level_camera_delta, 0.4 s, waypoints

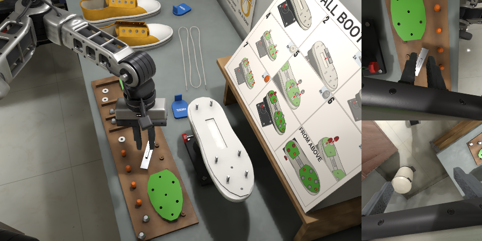R -146 517 91, 0 100 0, 9 0 100, 110. L -83 760 519, 3 98 -22, -100 3 2, 19. Base. Camera 873, 0 79 61, 100 0 0

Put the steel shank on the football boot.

R500500500 L497518533525519501500 B500500500
